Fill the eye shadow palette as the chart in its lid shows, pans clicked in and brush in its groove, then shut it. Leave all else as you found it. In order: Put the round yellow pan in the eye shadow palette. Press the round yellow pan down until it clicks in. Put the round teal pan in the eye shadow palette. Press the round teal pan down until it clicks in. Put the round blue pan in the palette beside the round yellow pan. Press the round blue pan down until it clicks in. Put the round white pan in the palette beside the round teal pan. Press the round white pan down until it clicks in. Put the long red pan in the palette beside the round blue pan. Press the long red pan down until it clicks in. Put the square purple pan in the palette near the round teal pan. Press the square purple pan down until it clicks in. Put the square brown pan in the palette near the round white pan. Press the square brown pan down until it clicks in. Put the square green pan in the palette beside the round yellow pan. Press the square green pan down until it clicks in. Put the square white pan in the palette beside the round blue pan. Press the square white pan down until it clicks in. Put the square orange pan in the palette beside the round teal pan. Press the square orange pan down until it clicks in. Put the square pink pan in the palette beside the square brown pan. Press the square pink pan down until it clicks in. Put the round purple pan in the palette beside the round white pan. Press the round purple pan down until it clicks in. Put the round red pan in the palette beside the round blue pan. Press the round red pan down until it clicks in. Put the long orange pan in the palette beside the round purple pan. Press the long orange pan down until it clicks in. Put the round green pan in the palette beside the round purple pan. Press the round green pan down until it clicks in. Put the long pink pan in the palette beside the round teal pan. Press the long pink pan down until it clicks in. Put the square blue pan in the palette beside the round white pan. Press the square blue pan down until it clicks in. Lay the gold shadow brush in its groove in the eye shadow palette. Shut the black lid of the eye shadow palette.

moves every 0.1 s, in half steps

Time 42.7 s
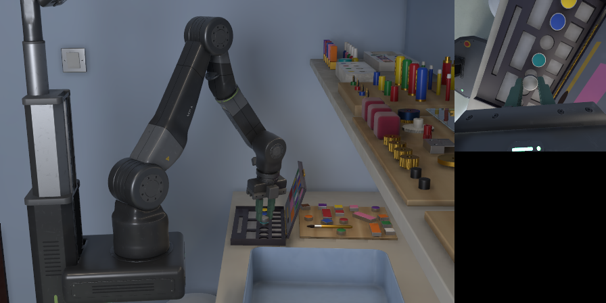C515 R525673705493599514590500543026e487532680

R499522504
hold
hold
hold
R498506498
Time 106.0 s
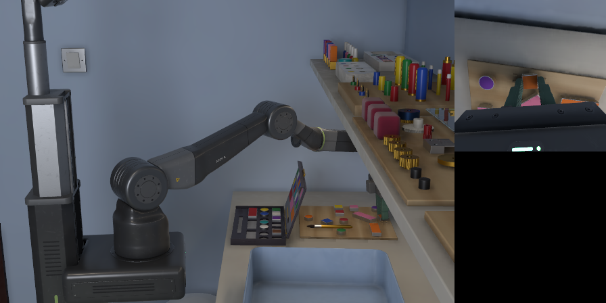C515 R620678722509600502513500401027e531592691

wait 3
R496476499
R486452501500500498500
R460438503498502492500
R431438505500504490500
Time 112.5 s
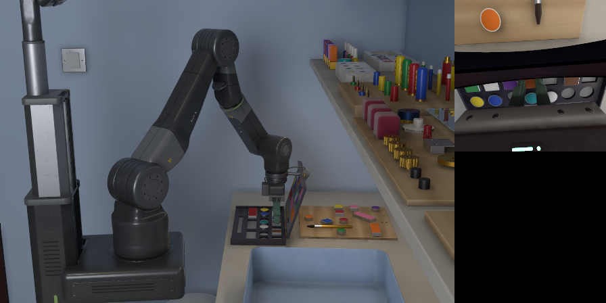C515 R536678714500600500493500400017e491541692

R498522498
R498524498
hold
hold
R500508498
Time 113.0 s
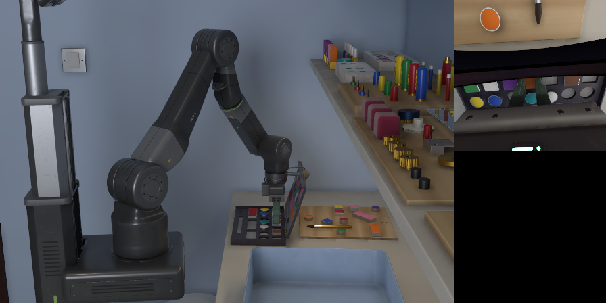C515 R536678714500600500493500400017e492541692

R498494498
R498476500
R500458508500500500520
R504450534498502498500
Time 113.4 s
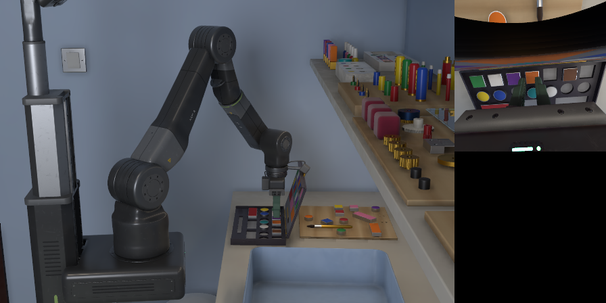C515 R536672716500600500493500400017e489539690

R506452564
R508456582498502498500
R512460590
R515462593498500498500
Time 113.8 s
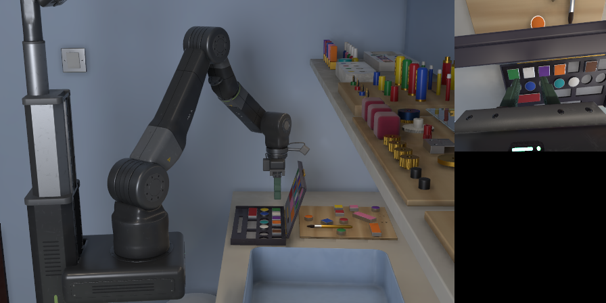C515 R538663735501600498492498400037e485539694

R519464592498502498500
R525466591498502500500
R532468587498502500500
R544474576
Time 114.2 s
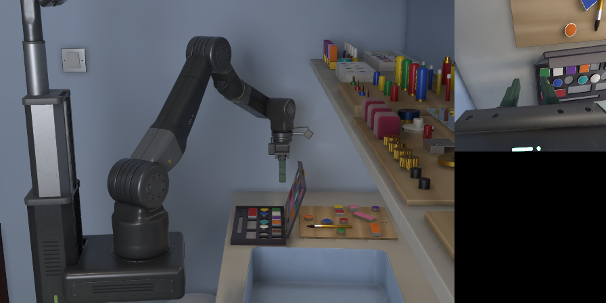C515 R545656755501600495490495401037e486547703

R557480559498500500500
R577490534
R592498510
R598508488502500502500
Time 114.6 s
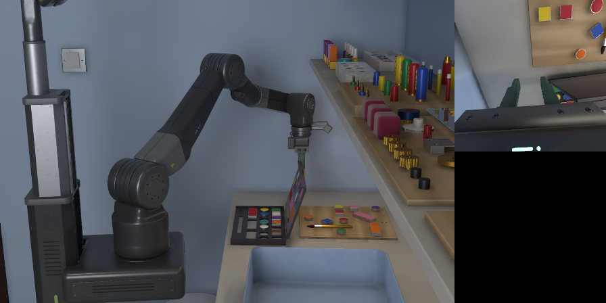C515 R563654761500600494490494401037e496559709

R595516474504500501500
R592522465
R589524459504502499500
R587526458506502499500
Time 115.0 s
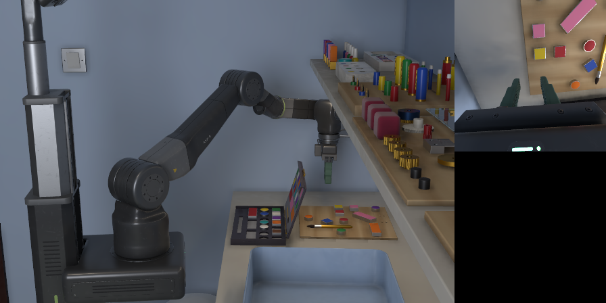C515 R584660754499600497489497401037e509571707

R585528458
R579532459503500497500
R570538464504500499500
R544538476
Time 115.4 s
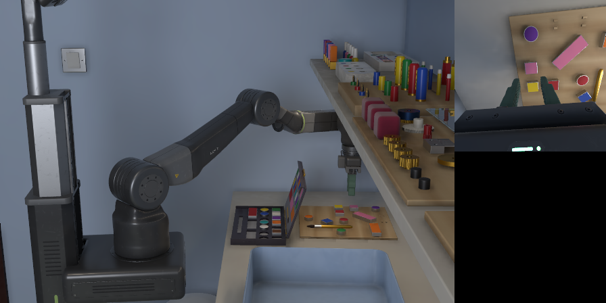C515 R601668746499600500489500401037e520585703

R516536490
R502520498
hold
hold
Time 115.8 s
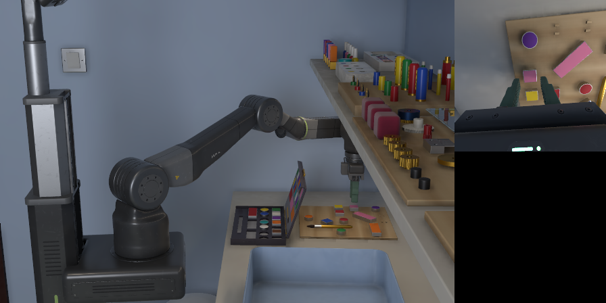C515 R602672745499600500490500401037e522590703

hold
R500510498
R500524498502498498500
R500526498
R500520498
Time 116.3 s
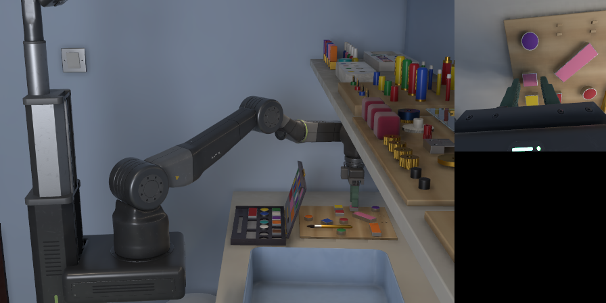C515 R602676745500600500490500400037e523591703

R498514498
R498506498
R498500498500500500500
R500498498500500500463
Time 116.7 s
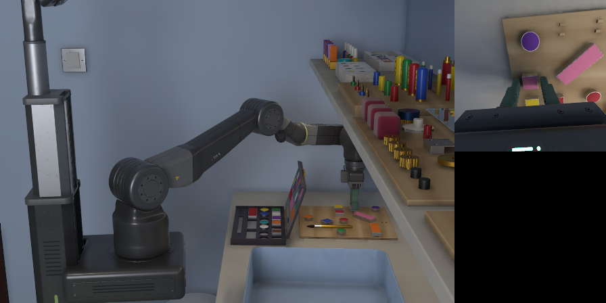C515 R602678745500600500490500400037e523592704

hold
hold
hold
R498498498
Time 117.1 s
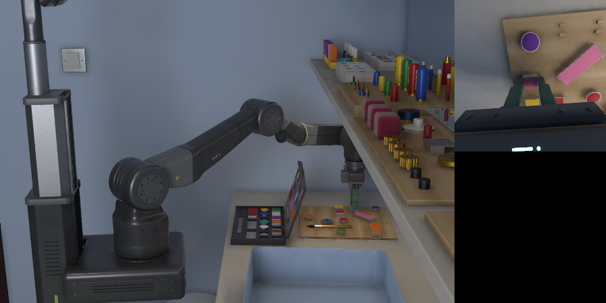C515 R602678745500600500490500400027e523593704

hold
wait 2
R497476495
R493456489
R483448463
